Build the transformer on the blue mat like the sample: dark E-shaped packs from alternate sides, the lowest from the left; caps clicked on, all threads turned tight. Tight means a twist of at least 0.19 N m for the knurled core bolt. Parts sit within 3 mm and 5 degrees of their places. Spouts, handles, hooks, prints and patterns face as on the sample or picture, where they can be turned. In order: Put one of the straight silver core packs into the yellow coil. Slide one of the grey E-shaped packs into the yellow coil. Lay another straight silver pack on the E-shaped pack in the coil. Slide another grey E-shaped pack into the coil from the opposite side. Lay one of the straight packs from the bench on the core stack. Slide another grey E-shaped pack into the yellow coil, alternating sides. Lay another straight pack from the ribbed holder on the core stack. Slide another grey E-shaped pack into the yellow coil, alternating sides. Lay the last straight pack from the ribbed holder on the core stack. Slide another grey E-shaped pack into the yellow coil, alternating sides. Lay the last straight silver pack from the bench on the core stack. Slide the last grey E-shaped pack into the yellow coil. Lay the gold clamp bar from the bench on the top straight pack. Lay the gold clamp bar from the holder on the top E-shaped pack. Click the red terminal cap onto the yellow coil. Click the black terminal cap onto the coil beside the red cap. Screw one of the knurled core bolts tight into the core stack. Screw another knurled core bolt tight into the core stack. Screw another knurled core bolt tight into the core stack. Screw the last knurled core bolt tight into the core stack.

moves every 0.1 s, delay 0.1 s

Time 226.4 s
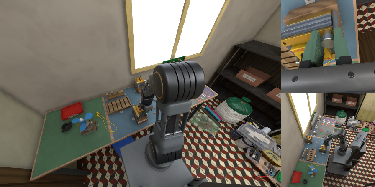C548 R510652346500600500522500402020e522536295

R500499500500561499500
R500499500500561500500
R500499500501561500500
R500499500500557499500
R500500500500537499500
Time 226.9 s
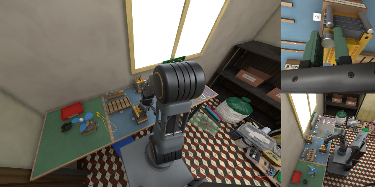C548 R510652346500600501423501436020e522536294

hold
R500500500500503500500
hold
R500500500500500500506
hold
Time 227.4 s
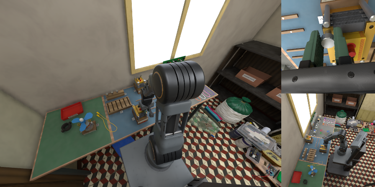C548 R510652346501600500411501454020e522536295

hold
R500500500500498500500
R500500500500493500500
R500500500500473500500
R500500500500452501500
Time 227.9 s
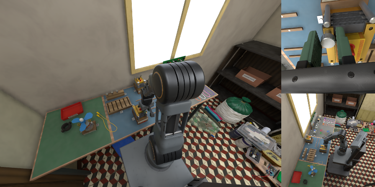C548 R510652346501600500415501447026e522536295

R500500500500442501500
R500500500500441500500
R500499500500440500500
R500499500500440500500
R500500500499440501500
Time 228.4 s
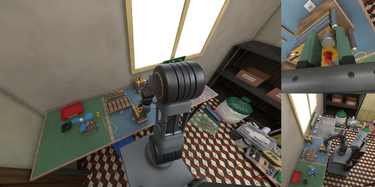C548 R510652346500600501505501400026e522536294

R500500500499440501500
R500500500500440500500
R500500500500440500500
R500500500500440500500
R500500500500440501500
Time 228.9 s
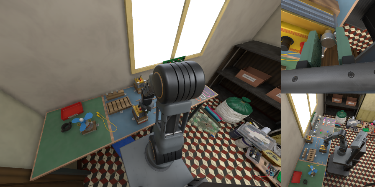C548 R510652346500600500591500459026e522536295

R500500500500440501500
R500500500500444500500
R500500500500464500500
R500500500500486500500
hold
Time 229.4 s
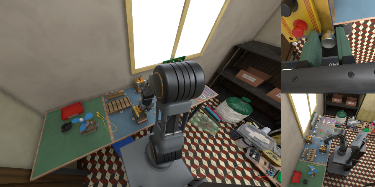C548 R510652346500600500590500544026e522536295

hold
R500500500500501500474
hold
hold
hold
hold
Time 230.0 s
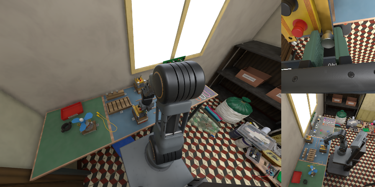C548 R510652346500600500590500544020e522536295

hold
R500500500500504500500
R500500500500524500500
R500500500500548500500
R500500500500560500500
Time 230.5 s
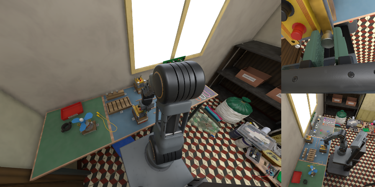C548 R510652346500600500597500522019e522536295

R500500500500562499500
R500500500500562499500
R500500500500562500500
R500500500500563500500
R500500500500563500500
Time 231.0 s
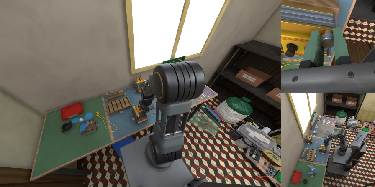C548 R510652346500600500555500416020e522536295

R500500500500563499500
R500500500500563499500
R500500500500563500500
R500500500501563500500
R500500500500563499500
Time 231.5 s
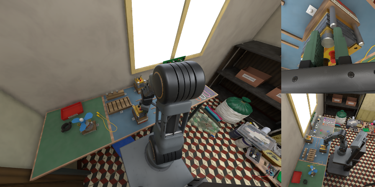C548 R510652346500600500459500409020e522536294

R500500500500559499500
R500500500500538500500
R500500499500516500500
hold
hold
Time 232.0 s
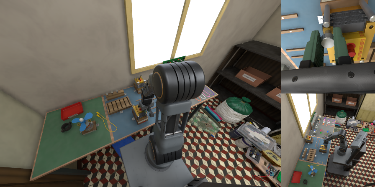C548 R510652346500600500411501454019e522536294

R500500500500501500510
R500500500500501500509
hold
hold
hold
hold
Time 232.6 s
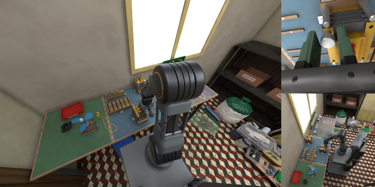C548 R510652346500600500411500455028e522536295

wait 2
R500491500500500500508
R499482501500498500500
R491478508501488500500
R483481516500477500500
R477489522500470500500
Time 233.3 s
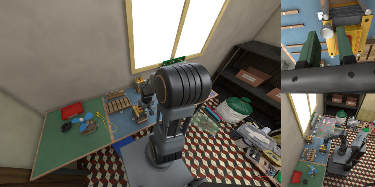C548 R508646347500600501414501449028e522535290

R475496523500467500500
R474499524500466500500
R474499524500466500500
R474500524500466501500
R474502523500466501500
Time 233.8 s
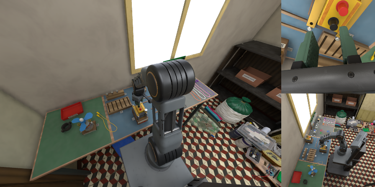C548 R495643359501600501458501409036e517537299

R474506524500466500500
R474508524500466500500
R475509524500466501500
R475509523500467501500
R474509523500467500500
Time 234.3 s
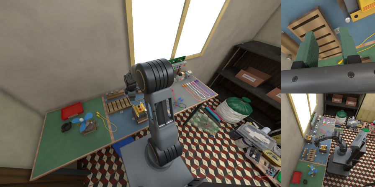C548 R481646371500600501519500402036e510544311

R474509524500466500500
R474509524500466501500
R475508524500466501500
R474508524501466501500
R474509523501466500500
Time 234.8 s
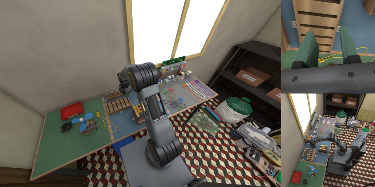C548 R465651385500600500577500437036e499556324

R474509523500466500500
R475509524500466500500
R474509524500466501500
R474509523500466501500
R475509523500466500500
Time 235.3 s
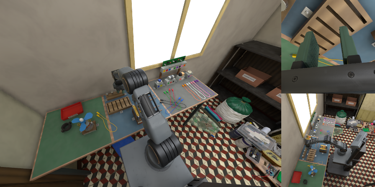C548 R453655396500600500599500488036e493568331

R476508523501468500500
R479507519501473501500
R484505514500479501500
R492503508500489500500
hold
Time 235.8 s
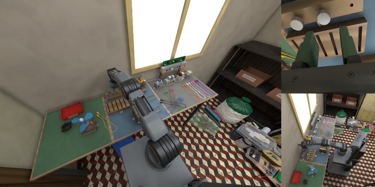C548 R441659406499600500592501540036e486587338

hold
R500499500
R500500501500500500495
R499504503
R498510505
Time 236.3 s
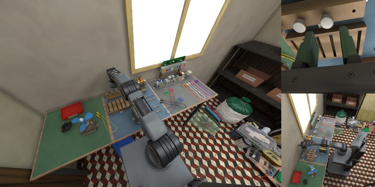C548 R440660407500600500590500543036e485590339

R497515506501500500500
R497517506
R498514504
R499511502
R500506501
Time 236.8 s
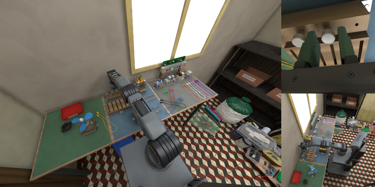C548 R439666409500600501590500543031e484597340

hold
hold
hold
R500500500500500500496
hold
hold
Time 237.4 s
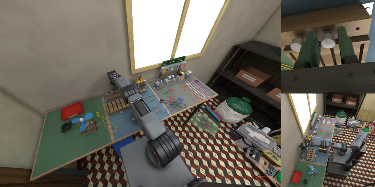C548 R439668410500600501590500543031e484599341

R500499499500500501496
R500499499500500501496
R501500500500500500496
R500501501500500499496
R500500500500500500496
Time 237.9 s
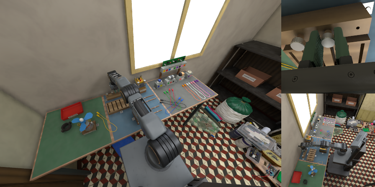C548 R439668410499600501590500543021e484598340

hold
R500500500500500500496
hold
hold
hold
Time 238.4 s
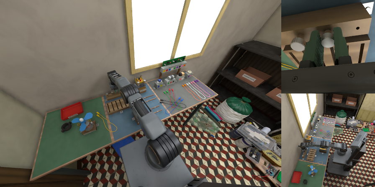C548 R439668410499600501590500543020e484598340

R500492500
R500481500
R500469500
R501462499500499500500
R504458494500497500500
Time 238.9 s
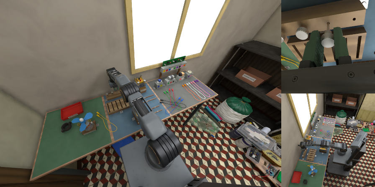C548 R439659410499600501590500543020e485594340

R507460488500493500500
R513471481500482500500
R518484476499472500500
R520491474499468500500
R520493474500467500500
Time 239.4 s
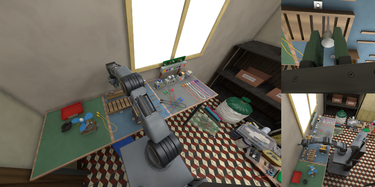C548 R446643400499600501568501573020e491569331

R520493474500466499500
R521493474500466499500
R520493475499466500500
R520493474499467500500
R520493474500467500500
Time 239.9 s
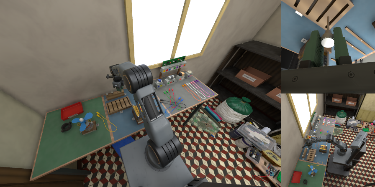C548 R456640388499600500519500598020e497557323

R520493474500466500500
R520493475500466500500
R520493475500466499500
R521493474500466499500
R520492474499467500500
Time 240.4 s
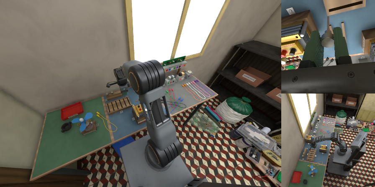C548 R467636374499600500458499591020e505546312

R520493474499467500500
R520493474500466500500
R520494474500466500500
R520494475499466500500
R520496475499467499500
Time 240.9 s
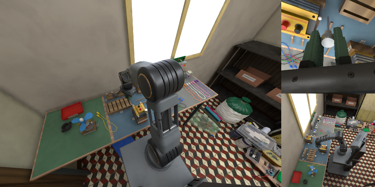C548 R478633360499600500413499549020e513538299

R520498474500467500500
R520501474500466500500
R520504475500467500500
R516506480500473500500
R512505485500480500500
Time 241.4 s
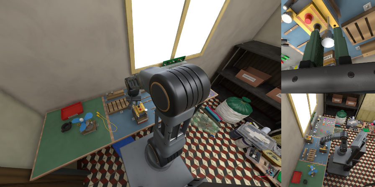C548 R490634346500600500401500487020e521534285

R506503492500489500500
R502501497
hold
R500500500499500499500
hold
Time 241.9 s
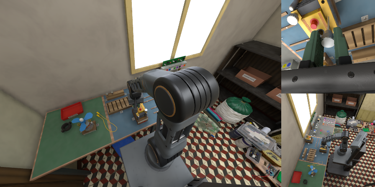C548 R491635344500600500403500477020e522534284

R500500501500500500500
hold
R501500499
R503500493
R505501488
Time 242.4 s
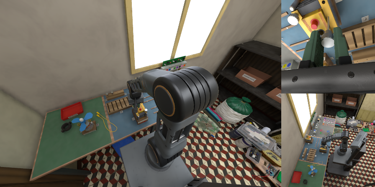C548 R492635343500600500403500477020e522534284

R506503486500500501500
R505506488
R503508494
R501510498
R500513500
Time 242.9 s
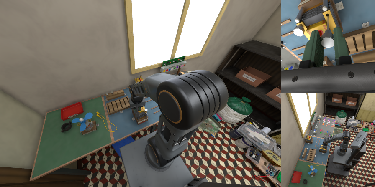C548 R494638338499600500403499477020e524533280

R500515500
R500516500
R500517500
R500517500
R500515500
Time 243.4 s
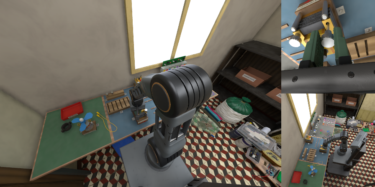C548 R494646338500600500403499477020e521534286

R500513500
R500510500
R500506500
R500502500
hold
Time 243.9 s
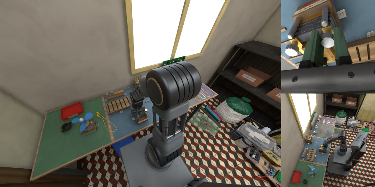C548 R494651338500600500403500477020e518535291

hold
R500502500501525500500
R500502500501550500500
R500502500500560499500
R500502500500561499500
R500502500500562499500
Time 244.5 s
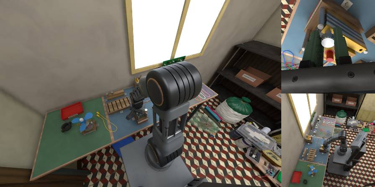C548 R494651338500600500410500543020e518535291

R500502500500562499500
R500502500500561499500
R500502500500561499500
R500502500500562499500
R500501500500562500500
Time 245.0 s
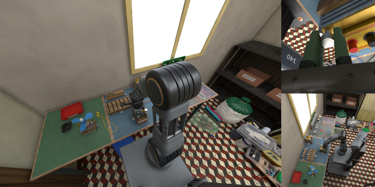C548 R494651338501600500499500600020e518535291

R500501500500561500500
R500501500500561499500
R500501500500562499500
R500501500500562499500
R500501500500562500500
